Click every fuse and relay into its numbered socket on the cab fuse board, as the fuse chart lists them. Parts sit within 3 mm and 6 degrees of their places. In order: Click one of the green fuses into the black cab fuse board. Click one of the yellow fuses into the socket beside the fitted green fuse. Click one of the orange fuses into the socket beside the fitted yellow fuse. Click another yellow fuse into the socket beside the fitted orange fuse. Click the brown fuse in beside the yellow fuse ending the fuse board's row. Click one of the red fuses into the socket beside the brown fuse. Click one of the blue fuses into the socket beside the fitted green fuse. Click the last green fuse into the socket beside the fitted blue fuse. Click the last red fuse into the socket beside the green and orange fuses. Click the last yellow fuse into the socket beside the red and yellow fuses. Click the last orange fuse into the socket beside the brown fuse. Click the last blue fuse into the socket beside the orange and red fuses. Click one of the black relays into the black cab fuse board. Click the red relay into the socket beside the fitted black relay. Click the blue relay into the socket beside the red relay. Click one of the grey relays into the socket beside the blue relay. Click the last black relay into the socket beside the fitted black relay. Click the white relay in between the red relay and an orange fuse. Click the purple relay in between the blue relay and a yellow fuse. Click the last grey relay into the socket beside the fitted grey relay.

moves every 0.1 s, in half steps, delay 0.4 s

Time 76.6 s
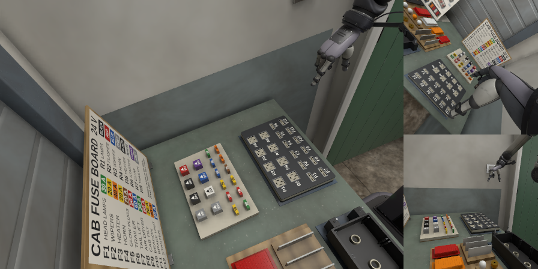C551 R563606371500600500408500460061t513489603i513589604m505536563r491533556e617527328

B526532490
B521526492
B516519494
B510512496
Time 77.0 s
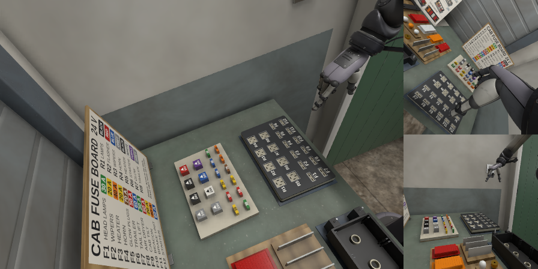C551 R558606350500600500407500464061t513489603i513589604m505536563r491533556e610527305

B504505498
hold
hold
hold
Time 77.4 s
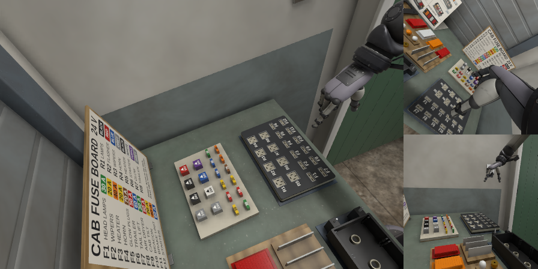C551 R555606338500600500406500466061t513489603i513589604m505536563r491533556e606527292

R503504499500502496500
R506512501502504488500e494502503
R511522508505508478500e488502505
R517532516508512468500e483502507
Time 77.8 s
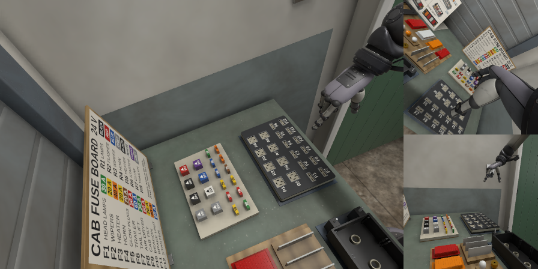C551 R555606338500600500406500467061t513489603i513589604m505536563r491533556e605527290

R522538523513516459500e477504508
R523544533518520453500e471506512
R524544544527522449500e466508513
R520544556536524449500e460512515
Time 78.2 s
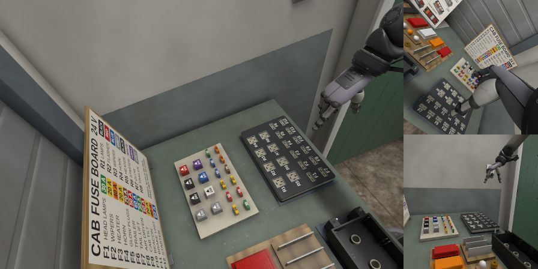C551 R556608339505600501405505469061t513489603i513589604m505536563r491533556e604527291

R512540567545524454500e458514516
R496536575555524461500e454516519
R477530581561520471500e450520521
R452526581565512485500e448522522
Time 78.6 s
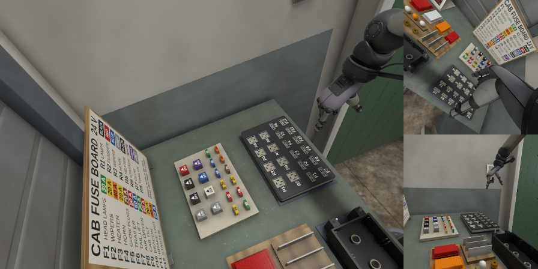C551 R560614344529595507407530479061t513489603i513589604m505536563r491533556e600528293

R426524576563504502500e447526524
R396524563557494517500e447528524
R373528543548486530500e446530525
R353534517535476541500e447532526
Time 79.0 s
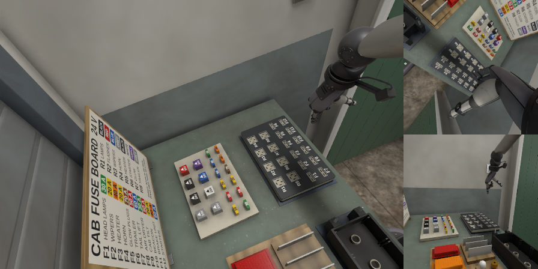C551 R561620356553581525416554503061t513489603i513589604m505536563r491533556e593531296

R342544486518468548500e449534527
R338552455498462551500e452536527
R347560425481460549500e454538527
R362564402468460544500e458538528
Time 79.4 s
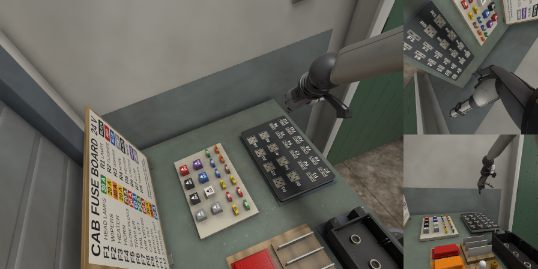C551 R547624368551571549414548520061t513489603i513589604m505536563r491533556e584535300

R383566383456460536500e461536527
R408564371446462525500e465536527
R432560369441466516500e468534526
R455554372442470507500e472532523
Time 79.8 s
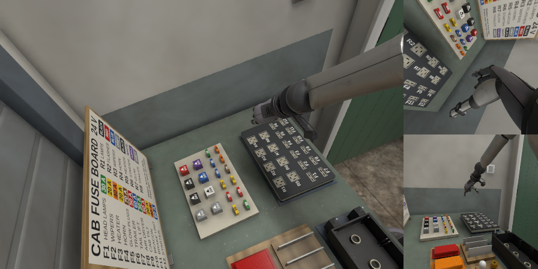C551 R525630366526576559404526508061t513489603i513589604m505536563r491533556e576540304

R474548382444474499500e475530521
R487540396451478494500e479526518
R499532413457482491500e483524518
R505524430465486488500e487518516
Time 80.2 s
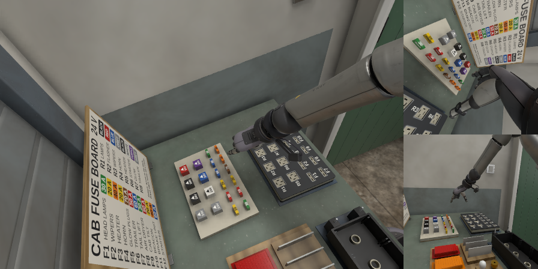C551 R504642345498592540402505482061t513489603i513589604m505536563r491533556e571546308

R508516447473490490500
R507508465483494493500
R506504480
hold
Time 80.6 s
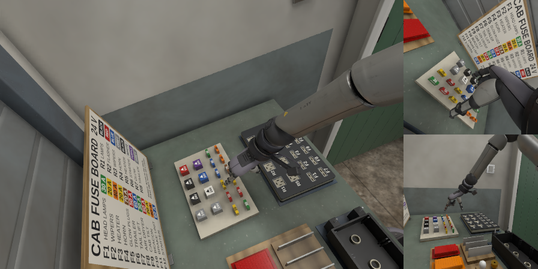C551 R500650327496599513405500469061t513489603i513589604m505536563r491533556e567550311

hold
hold
hold
hold
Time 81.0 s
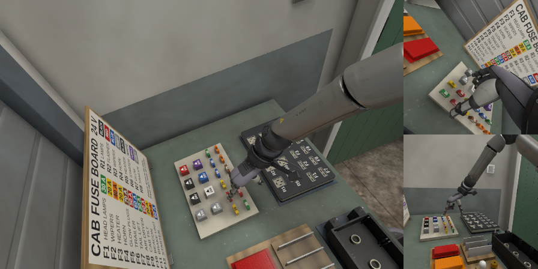C551 R501652320500600501407500464061t513489603i513589604m505536563r491533556e566552312

hold
R502496496
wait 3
R503498499
hold
hold
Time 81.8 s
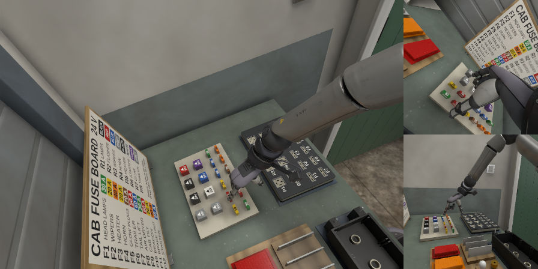C551 R501652320500600500407500464061t513489603i513589604m505536563r491533556e566552312

R503508499t500507501i500493501
R503520499t500512501i500489501
R502540496t500513501i500486501
R502558496t500512500i500487500
R502568496t500512500i500487500
R502570496t500513500i500488500
R501558498t500512500i500488500
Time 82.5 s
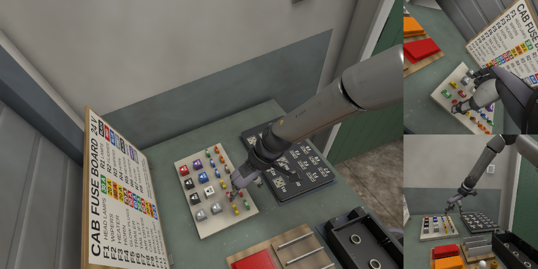C551 R501654320500600500407500464047t513498605i513580605m505536563r491533556e566552313

R501544498t500510500i500489500
R501526498t500509500i500495500
R503514499t500503500i500496500
R503506499498500499500t500504500
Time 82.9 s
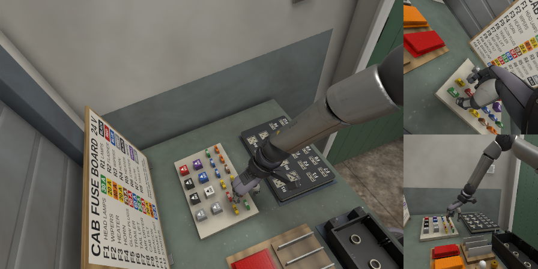C551 R501665320500600500407500464025t513513605i513564605m505536563r491533556e562559313

Rt500506498i500493498m500500499r500500499
Rt500502500i500499500r500501500
hold
hold
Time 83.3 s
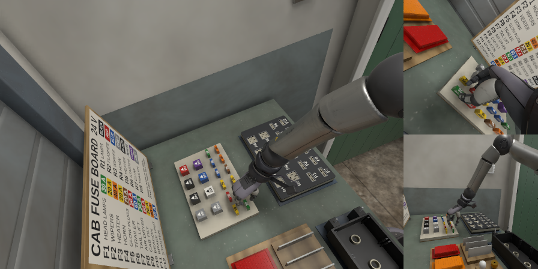C551 R501669319500600500407500464012t513522605i513556605m505536563r491533556e559564313

Rm500500501
Rr500499500
R501508498
R501518498501502503500
R501526498
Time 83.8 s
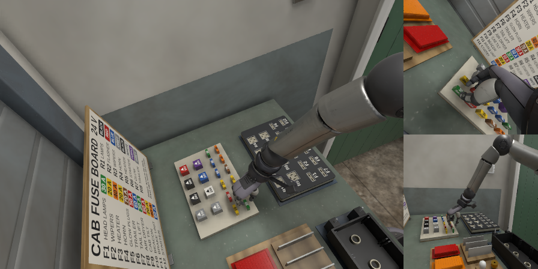C551 R501670319501600499407500464009t513524605i513554605m505536562r491534556e559564314

R501528498t500505500i500496500
R501524498t500506500i500495500
R503518499t500506500i500495500
R503510499t500506500i501494500
Rt500505500i501494500
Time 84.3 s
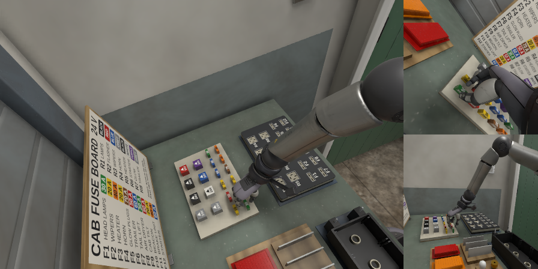C551 R501673319500600500406500465009t513524605i513554605m505536563r491533555e559566314

Rt500502499i500497499
Rt501507497i501494497m500500498r500501499
Rt501508497i501493497m500500497r500500497
Rt501509497i502492497
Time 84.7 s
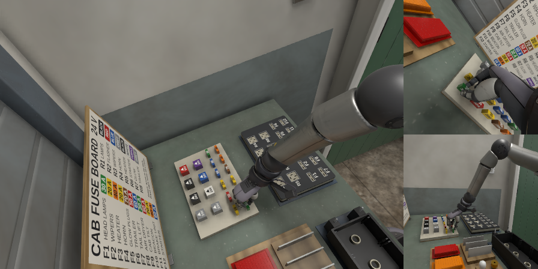C551 R501675319499600500406499465000t513530605i513549606m505536563r491533555e557569314

Ri501492498m500500497r500500498
Rm500500497r500500498
Rr500500498
Rm500500497r500500498
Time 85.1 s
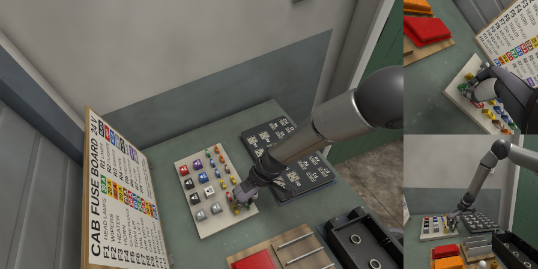C551 R501676319499600500406499465000t513531604i514548605m505536561r491534554e557569314

hold
Rm500500498r500501498
hold
R501492498t501508498m500501498
R501484498
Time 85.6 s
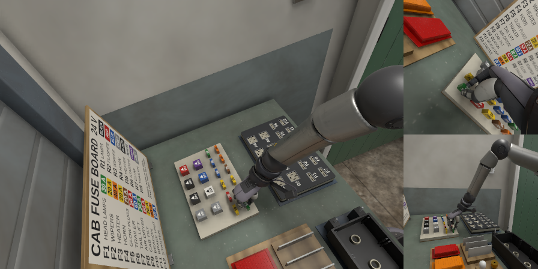C551 R501676319499600500406499465000t513531604i513548606m505537557r491534551e557569314

R501472498r500501499
R504462500
R514448503
R529438509
R556442518
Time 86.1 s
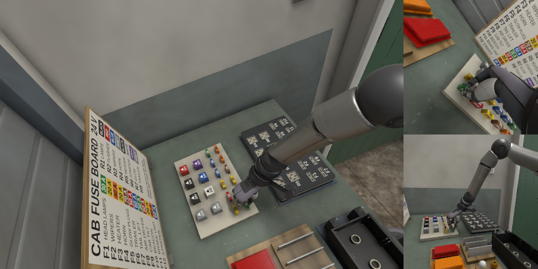C551 R501675319500600500406499465000t513531605i513548606m505538554r491535549e558569314

R587454528501502498500
R614472536
R631486543
R640494547500502500500
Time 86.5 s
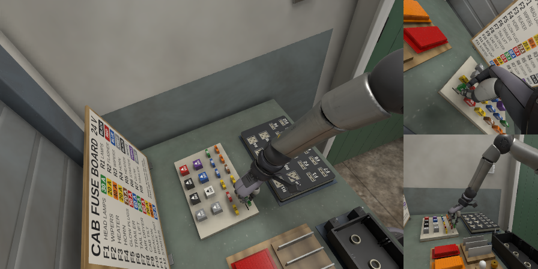C551 R503667320499600500406499465000t513531605i513548606m505538554r491536548e560562314

R644498549
R645500548
R639502545500502500500
R624510539
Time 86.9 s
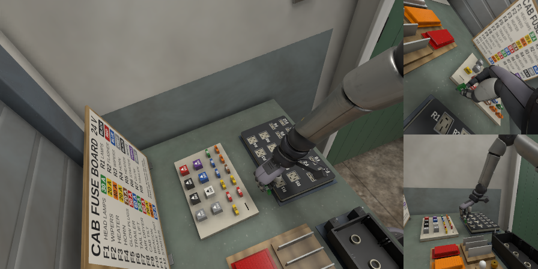C551 R520662326500600500406500466000t513531605i513548606m505538554r491536548e565553315

R603516532
R571524524501502498500
R543526514
R521522507
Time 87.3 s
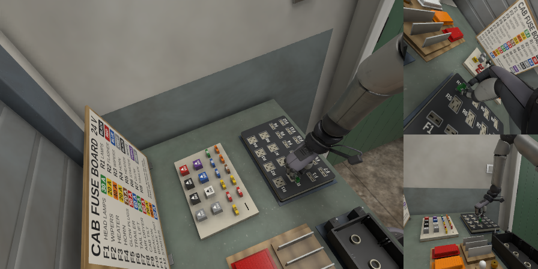C551 R542663334499600500406499467000t513531605i513548606m505538554r491536548e568550319

R509516500
hold
R501504498
hold
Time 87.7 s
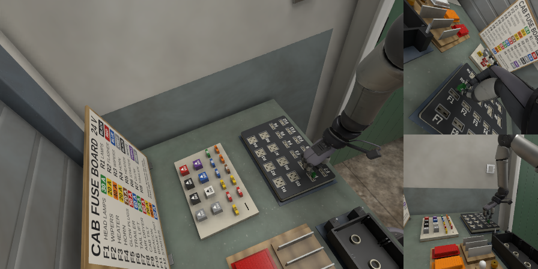C551 R553666338500600500405500468000t513531605i513548606m505538554r491536548e566553324

R501500498
hold
hold
hold
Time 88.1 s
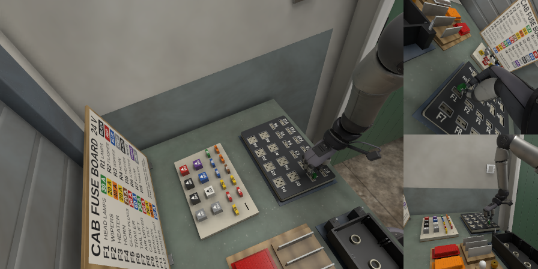C551 R554668338500600500405500468000t513531605i513548606m505538554r491536548e565555325

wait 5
R503502499500504500500
R503504499500508500500
R503508499
R503510499500506500500
R503512499
R500512500
R501508498
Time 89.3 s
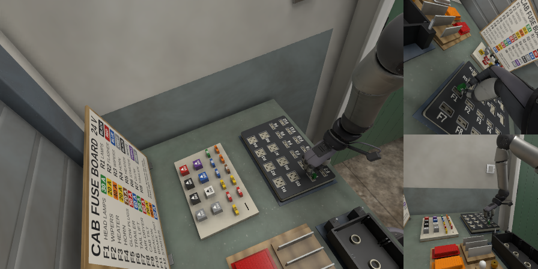C551 R554668338500600500405500469000t513531605i513548606m505538554r491536548e565555325

hold
hold
hold
R502504501t502513495i503485494m500500501
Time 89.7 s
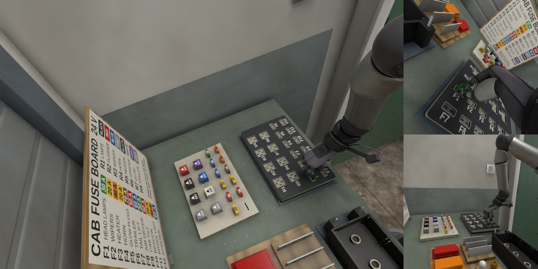C551 R554670338500600500404500472000t513531605i513548606m505538554r491536548e564557326

R502508501t503522491i504478489
R503514499t504525489i505475487m500500499
R503518499r500500499
R501522498
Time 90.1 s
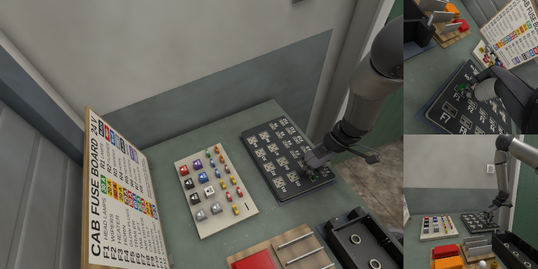C551 R554671338500600500404500472000t513531605i513548606m505538554r491536548e564558326

R501522498
R502522501
R500518500
R501504498
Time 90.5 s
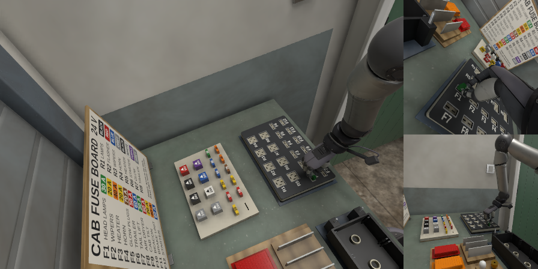C551 R554672338500600500404500472000t513532604i513547605m505538553r491536548e564559327

R501496498t503525488r500501500
R501494498
R501494498
R501494498
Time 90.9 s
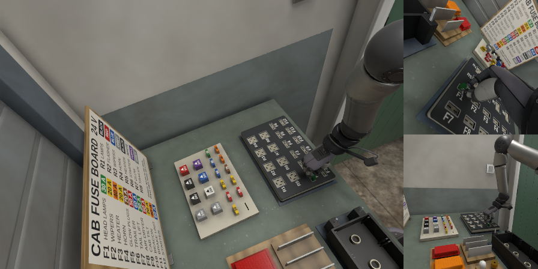C551 R554673338499600500404499472000t513532604i514547605m505538553r491536547e563561328

hold
hold
R501498498t502520492i503481492
Rt501507498i501493498
R501488498t500499500i499501500
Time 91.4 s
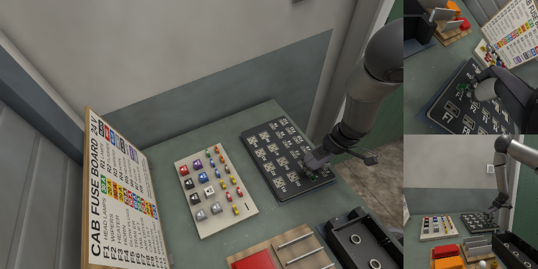C551 R554673338500600500404500472000t513531605i513547605m505538553r491537547e563560327

R501476498t500498500i499502500
R493466496t500497499i499503499
R481464492t500497499i500504499
R458470482500498500500t500495500i499505500m500498503r500498503
R431480472m500498504r500498505e505480464
R402488463500496500500m500499506r500498506e500488462
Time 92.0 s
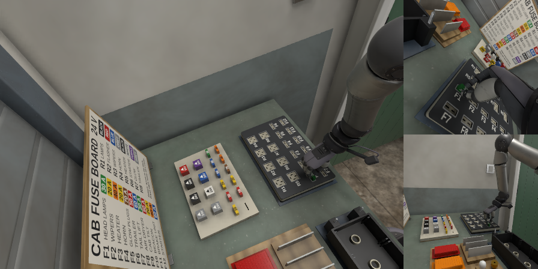C551 R554671338500600500404500472002t513529605i513549606m505538553r491537547e564559327

R381494455500496500500i500501500r500499505e496498461
R368496450500494500500
R361496446m500500502r500500502
R358496447499494502500m500500502
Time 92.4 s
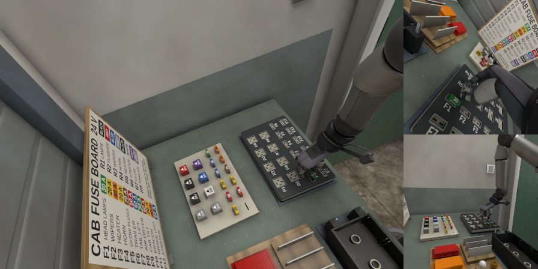C551 R549667336500600500404500471007t512525604i513553605m505536556r491535550e566553323

R358496447
R362496449501496503500m500501502
R365496451501496503500
R381500455e477548501
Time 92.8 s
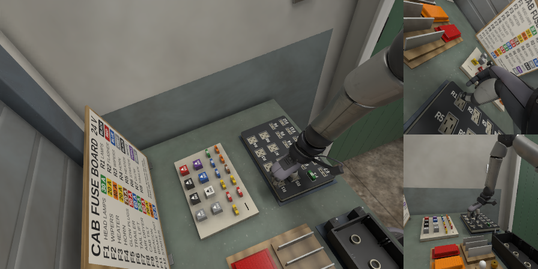C551 R526666328501600500405500468009t512524605i513555606m505536560r491534555e565554318

R400506463502496501500e475552496
R428512473e478548490
R453514482e482540491
R476512490499500502500e489526494
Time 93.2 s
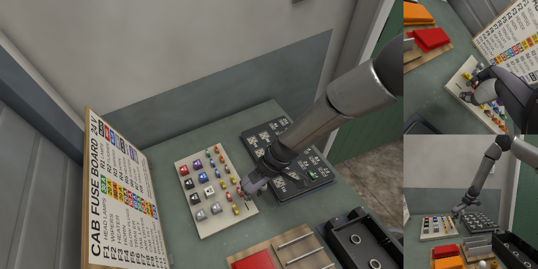C551 R504667320500600499406500466009t512524605i513555606m506537562r491534555e562559318

R489508494
hold
hold
hold
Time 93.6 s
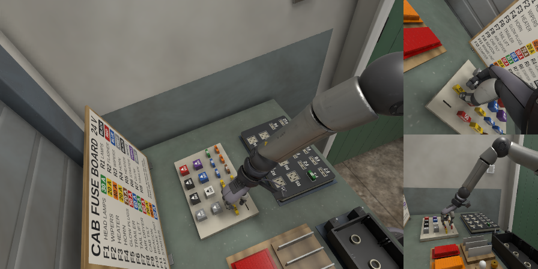C551 R493669316500600500407501464009t512524605i513555606m505537562r491534555e559566317

hold
R503508499
R502520501500498500500
R502528501
R500530500t500505500i500495500
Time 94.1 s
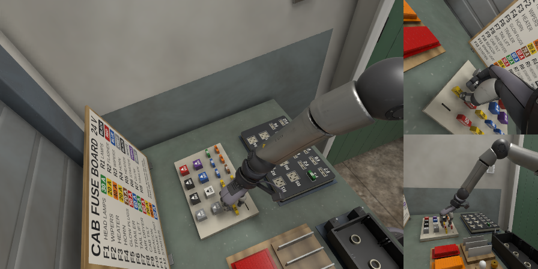C551 R492670316500600500407500464009t512524605i513555606m505537562r491534555e558568316

R501524498
R501516498t500505500i501494500
R501508498t500505500i501494500
R501504498t500505500i501494500
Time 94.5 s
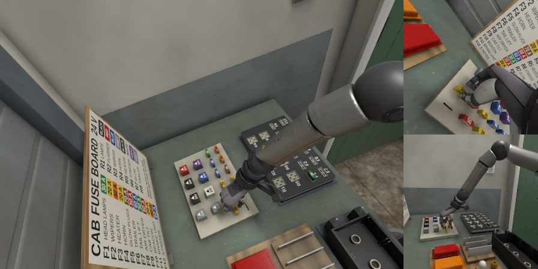C551 R492672316500600499407500464009t512524605i513555606m505537562r491534555e557570317

Rt500502499i500497499
Rt501506497i501494497m500500499r500500499
Rt501508497i501492497m500500497r500500497
hold
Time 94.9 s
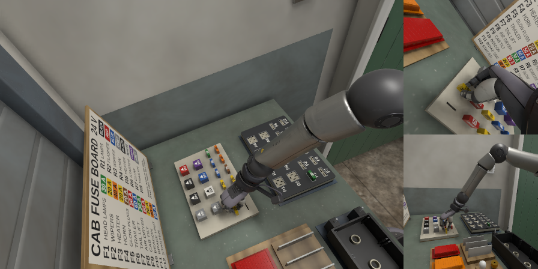C551 R492676316500600499407500463001t513529605i513549606m505537562r491534555e556573317

Rm500500497
Rm500500497r500500498
Rr500500498
hold
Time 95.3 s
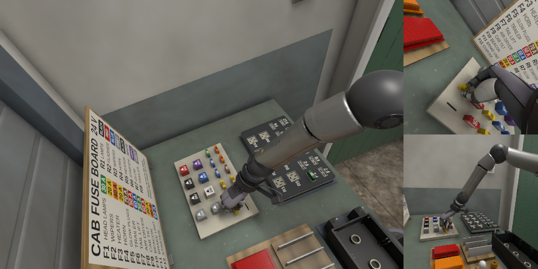C551 R491676316500600499407500463000t513530604i513547605m506537561r491534554e556573317

Rm500500497r500500498
hold
R503498499
R503492499r500501499
R503484499
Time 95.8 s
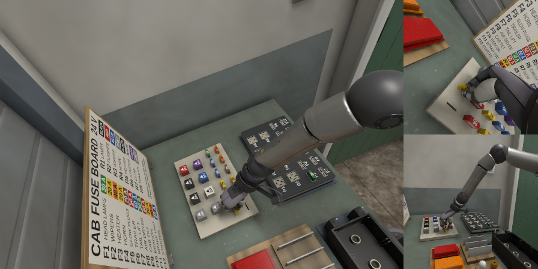C551 R492676316500600499407500463000t513530604i513547606m506537557r491534551e556573317

R503472499
R503462499
R512448504
R526438511
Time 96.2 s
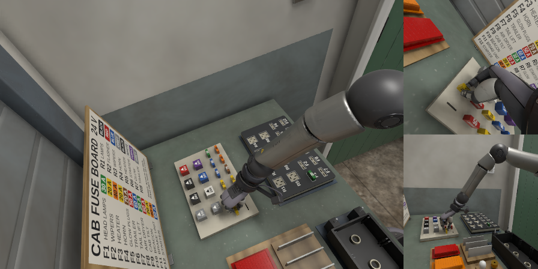C551 R492676316500600499407500464000t513530604i513547606m506537555r491535549e556573317

R551442527
R579454542500502500500
R605472558
R621484567
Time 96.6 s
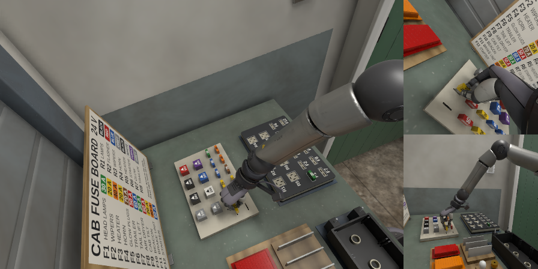C551 R492670316500600500407500463000t513530604i513547606m506537555r491535549e558569317

R630494571500502500500
R633498573500504500500
R635500574
R633500573501504498500
